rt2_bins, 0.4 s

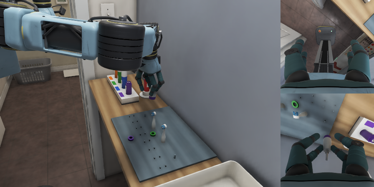R 443 -401 125, 8 -3 -100, 26 97 -1, 35, tips 19 -26 131, 19 26 131, -19 16 130, -19 -17 130. L 283 -35 278, 0 0 -100, 0 -100 0, 112, tips 19 66 131, 19 -66 131, -19 -66 131, -19 66 131. Base. Camera -175 -763 494, 73 48 -48, 56 -83 2

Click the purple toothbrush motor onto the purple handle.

0 145 196 146 124 118 157 175 128 128 128 128 128 128 128 128 128 128 128 128 128 128 128 128 128 128 0 128 128 128 128 128 128 128 128 128 128 128 128 128 128 128
